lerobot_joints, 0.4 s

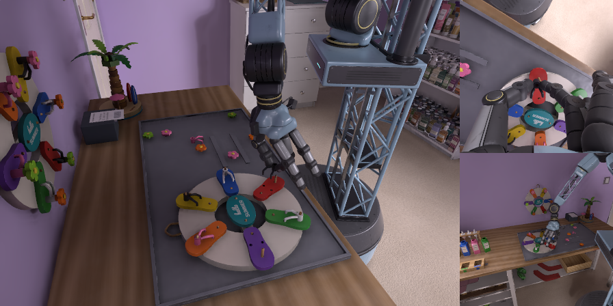R joints -33 43 31 115 -25 34 -56, 332 494 95, -15 -1 -99, -70 70 10, 11, tips 0 -18 176, 30 111 168, 0 17 178, -30 111 168. Torso joints 517. Camera 416 1153 579, 5 -82 -57, -100 -6 1
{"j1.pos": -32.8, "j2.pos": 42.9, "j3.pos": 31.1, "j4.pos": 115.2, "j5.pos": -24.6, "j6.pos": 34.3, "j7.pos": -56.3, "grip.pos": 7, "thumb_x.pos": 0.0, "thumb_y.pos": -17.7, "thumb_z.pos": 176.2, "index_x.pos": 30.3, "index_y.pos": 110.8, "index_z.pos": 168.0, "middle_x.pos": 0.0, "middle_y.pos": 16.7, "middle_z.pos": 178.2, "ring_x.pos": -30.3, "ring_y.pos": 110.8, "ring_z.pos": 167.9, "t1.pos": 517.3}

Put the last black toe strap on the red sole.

{"j1.pos": -33.2, "j2.pos": 43.9, "j3.pos": 32.3, "j4.pos": 114.0, "j5.pos": -25.7, "j6.pos": 35.5, "j7.pos": -58.9, "grip.pos": 0, "thumb_x.pos": 0.0, "thumb_y.pos": -14.5, "thumb_z.pos": 175.0, "index_x.pos": 30.3, "index_y.pos": 110.7, "index_z.pos": 168.1, "middle_x.pos": 0.0, "middle_y.pos": 11.5, "middle_z.pos": 176.2, "ring_x.pos": -30.3, "ring_y.pos": 110.7, "ring_z.pos": 168.0, "t1.pos": 517.3}
